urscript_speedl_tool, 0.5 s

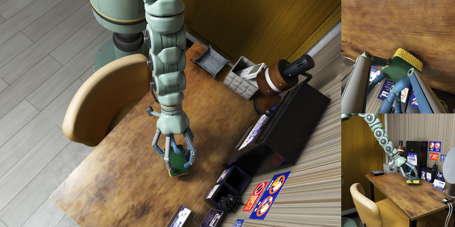R 107 813 150, 17 79 -58, 98 -19 2, 51, tips 0 -28 193, -37 12 116, 18 25 193, -22 30 191, -35 -11 191. Camera 862, 10 93 36, 99 -11 0

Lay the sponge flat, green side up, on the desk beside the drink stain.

speedl(in_tool([-0.042, -0.066, -0.045, 0.07, -0.02, 0.08]), a=5)
rq_move(205)
set_thumb([0.000, 0.000, 0.000])
set_index([0.000, 0.000, 0.000])
set_middle([0.000, 0.000, 0.000])
set_ring([0.000, 0.000, 0.000])
set_little([0.000, 0.000, 0.000])
